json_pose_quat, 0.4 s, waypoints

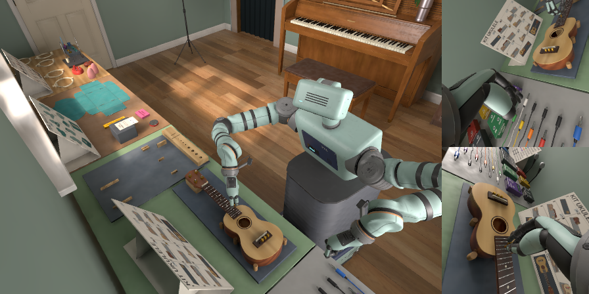R 576 -15 123, 0 -1 -100, 55 83 -1, 2, tips 12 33 105, 20 46 105, 5 48 105. L 472 354 202, -1 0 -100, -94 34 1, 0, tips 18 -37 68, 15 -41 105, 5 -37 62. Base. Camera 920 565 1003, -35 -66 -66, -85 52 -7
{"right": {"position": [0.576, -0.015, 0.123], "rotation": [0.001, -0.288, -0.958, 0.004], "gripper": 0.002, "thumb": [0.012, 0.033, 0.105], "index": [0.020, 0.046, 0.105], "middle": [0.005, 0.048, 0.105]}, "left": {"position": [0.472, 0.354, 0.202], "rotation": [0.002, 0.572, -0.820, -0.002], "gripper": 0.000, "thumb": [0.018, -0.037, 0.068], "index": [0.015, -0.041, 0.105], "middle": [0.005, -0.037, 0.062]}, "base": [0.000, 0.000, 0.000]}

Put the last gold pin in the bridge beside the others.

{"right": {"position": [0.580, 0.087, 0.123], "rotation": [0.001, -0.235, -0.972, 0.001], "gripper": 0.000, "thumb": [0.012, 0.040, 0.103], "index": [0.020, 0.044, 0.104], "middle": [0.005, 0.044, 0.103]}, "left": {"position": [0.472, 0.355, 0.202], "thumb": [0.019, -0.037, 0.068], "index": [0.014, -0.041, 0.105]}, "base": [0.000, 0.000, -0.001]}
